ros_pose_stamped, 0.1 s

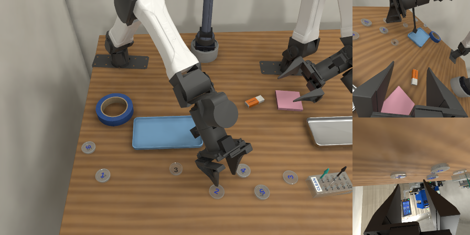R 516 49 36, 58 46 -67, -62 78 0, 53. L 272 230 116, 36 -83 -42, -81 -50 31, 75. Camera 862 -50 702, -62 -4 -78, -6 100 0
right_pose: {position: {x: 0.5161, y: 0.0485, z: 0.0363}, orientation: {x: -0.302, y: 0.864, z: 0.131, w: 0.381}}
right_gripper: {position: 0.0532}
left_pose: {position: {x: 0.2718, y: 0.2301, z: 0.1156}, orientation: {x: 0.773, y: -0.333, z: 0.393, w: 0.371}}
left_gripper: {position: 0.0750}

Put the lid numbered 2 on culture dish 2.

right_pose: {position: {x: 0.5365, y: 0.0342, z: 0.0405}, orientation: {x: -0.298, y: 0.869, z: 0.125, w: 0.375}}
left_pose: {position: {x: 0.2717, y: 0.2300, z: 0.1156}, orientation: {x: 0.772, y: -0.333, z: 0.393, w: 0.371}}
